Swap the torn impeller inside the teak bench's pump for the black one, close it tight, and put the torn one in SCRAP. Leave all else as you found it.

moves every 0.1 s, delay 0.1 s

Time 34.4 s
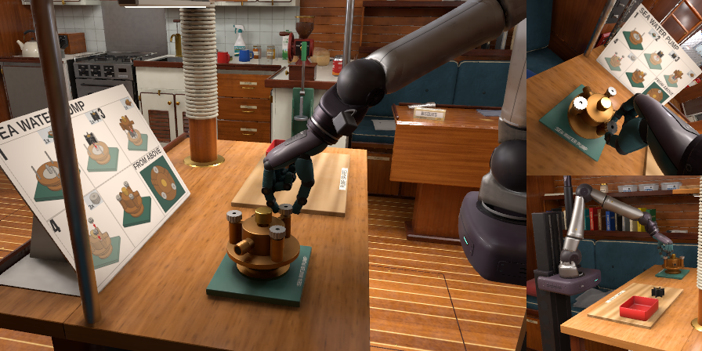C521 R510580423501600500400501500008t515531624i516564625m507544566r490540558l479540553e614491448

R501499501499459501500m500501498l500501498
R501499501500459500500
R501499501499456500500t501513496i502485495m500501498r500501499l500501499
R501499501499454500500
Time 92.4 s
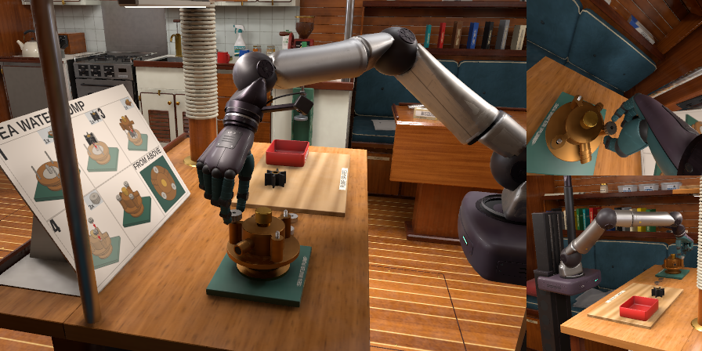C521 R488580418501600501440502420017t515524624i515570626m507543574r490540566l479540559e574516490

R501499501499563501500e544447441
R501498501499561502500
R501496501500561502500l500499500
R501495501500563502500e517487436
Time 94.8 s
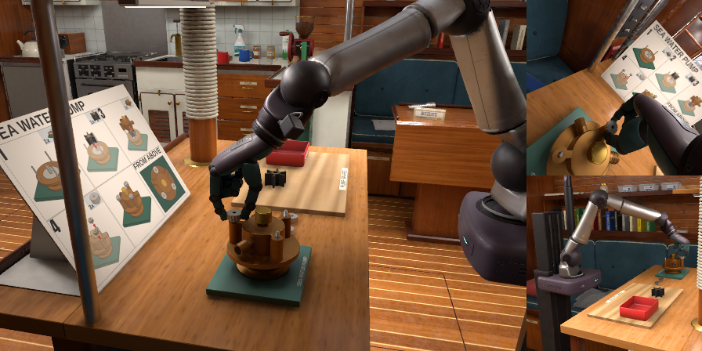C521 R488581418501600501402501481008t516531624i516564626m507544566r490540559l479540553e587501468

R501499501499439500500t500513496m500500497r500501498l500501498
R501499501498437500500
R501498501498434500500
R501498501498432500500t502514496m500501499r500501499l500501499
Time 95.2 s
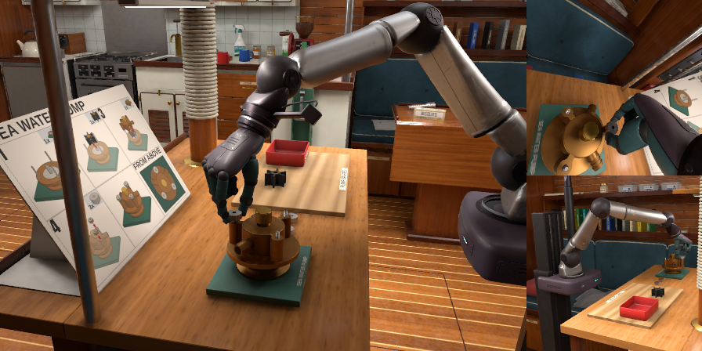C521 R488581418500600502440501420008t514530624i516563626m507544564r490541557l478541552e574516490

R501498501499431499500
R501499501499434499500
R501499501499439499500r500501499
R501499501499445499500t501513496i502485495
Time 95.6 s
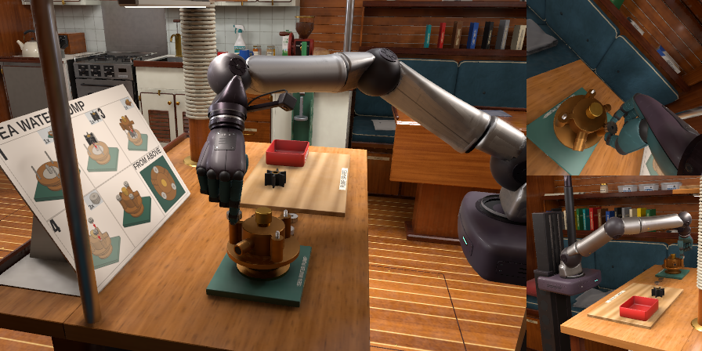C521 R488581418499600500523500403009t516530624i516563626m507545563r490542556l478542551e558537486

R502499501500459499500t500505499i501494499
R502499501500476500500t499499500i500501500r500499501
R502499501501503500500t499497500i500503500
R501499502501528500500t499496500i500505500e512485539
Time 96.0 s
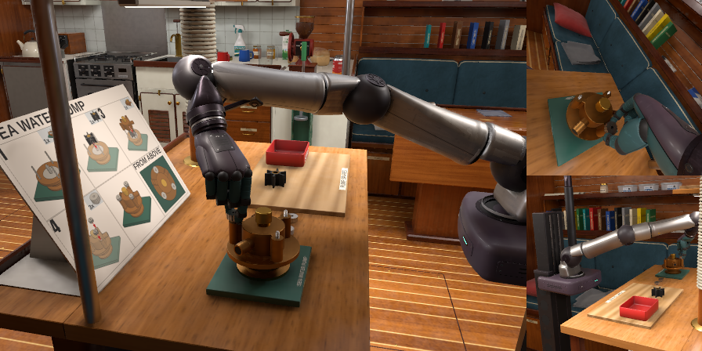C521 R488581418500600499547500412012t516527625i516565626m507545563r490542557l478542551e552544473

R501499502501546500500t499495500i500506500m500500503r500500503l500499503
R502497502500558500500t500497500m500498507r500499503
R502496500499564501500t500499500m499499509l501498506
R502495501499568501500r500499505l500499503
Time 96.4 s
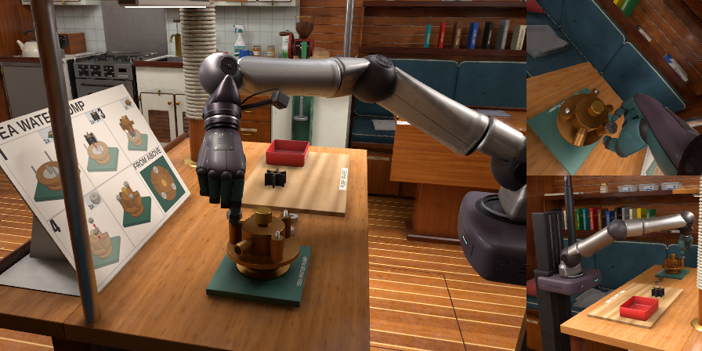C521 R488580418500600501488501401018t515524624i516570626m507543570r490541560l478540555e563531491

R502496501499568501500i500499500m500501504l500500503
R502498501499567501500r500500504l500500502e551435471
R502499501499565501500m500500502
R501499501499563501500r500500502l501499502
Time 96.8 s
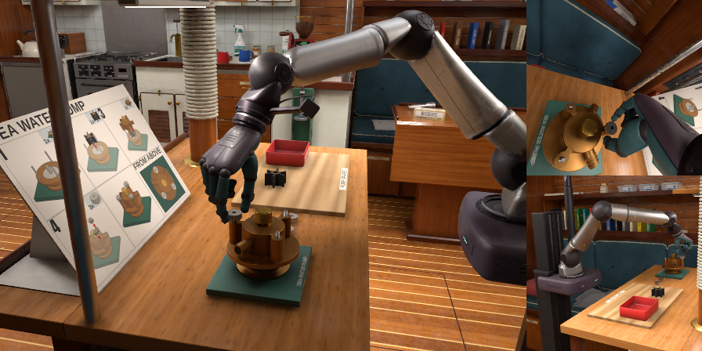C521 R488580418502600501421502438018t515524624i516570626m507544574r490540565l478540558e580509484

R501497502500561502500
R501496502500562502500
R500495502500563502500e512492438
R500495501500566502500e498504444
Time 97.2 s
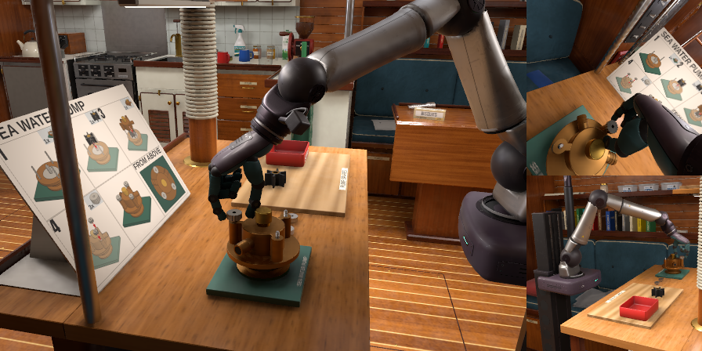C521 R488580418502600499400502506017t515524624i516570626m506543574r490540566l479539559e589500461

R500496500501568502500e486516448
R501498500502569502500
R501500500502569501500
R501501500501569501500
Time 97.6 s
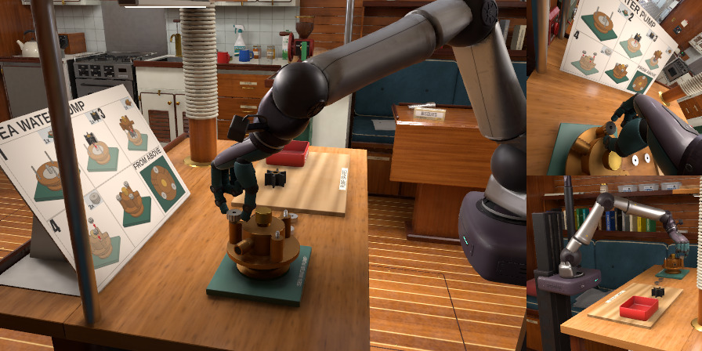C521 R488580418500600499443501582017t515524624i516570626m506543574r490540566l479539559e582507444

R502502500501569500500t500501500i500497500
R502501500501556500500t499512500i500488500
R503500499501535500500t500505499i500494499m500500499
R503499500501516500500t500499500i500494500m500501500
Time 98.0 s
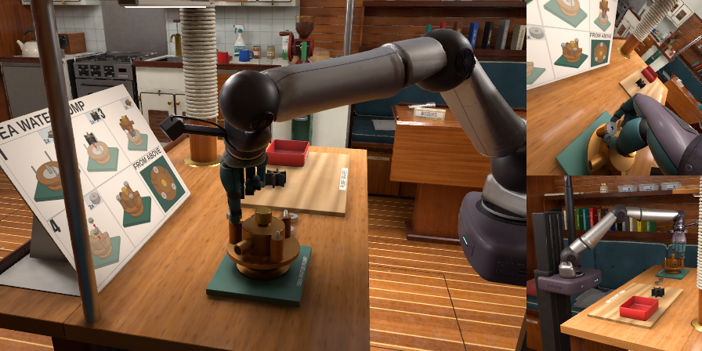C521 R488581418500600500497500600011t514528625i515565627m506543574r490540566l479539559e570523433

Rt502505498i501491497
Rt502512497i502485496m500500497r500500497l500500498
R501499500t501516496i502484495
Rt501510498i502490497m500500497r500500497l501500497
